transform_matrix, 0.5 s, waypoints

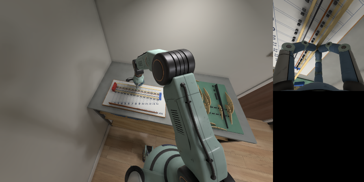R 513 309 70, 0 0 -100, 100 1 0, 5, tips 0 -15 132, 7 4 132, -7 4 132. Base. Camera 37 224 737, 53 11 -84, 20 -98 0
matrix: -0.010 1.000 -0.005 0.513 1.000 0.010 0.004 0.309 0.004 -0.005 -1.000 0.070; gripper: 0.005; thumb: 0.000 -0.015 0.132; index: 0.007 0.004 0.132; middle: -0.007 0.004 0.132
base: 0.000 0.000 0.000

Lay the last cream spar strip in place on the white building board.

matrix: -0.010 1.000 0.002 0.515 1.000 0.010 0.005 0.309 0.005 0.002 -1.000 0.064; gripper: 0.000; thumb: 0.000 -0.012 0.130; index: 0.003 0.001 0.129; middle: -0.003 0.002 0.129
